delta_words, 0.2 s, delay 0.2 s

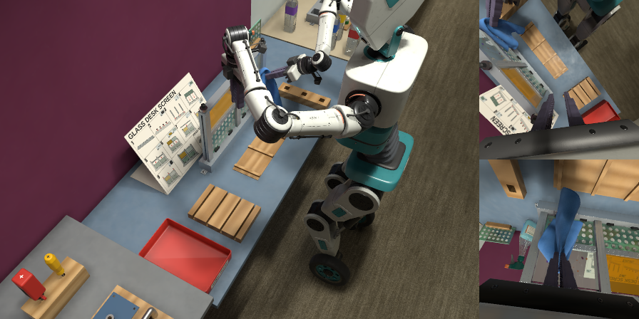R 117 1143 1409, -71 57 40, -49 0 -87, 5. L -14 988 1079, 0 100 0, 51 0 -86, 26. Base. Camera 2108, -1 77 64, 100 1 0

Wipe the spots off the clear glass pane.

R left 20 up 21 away 59 tipaway 0 close 5 L right 0 B500500500
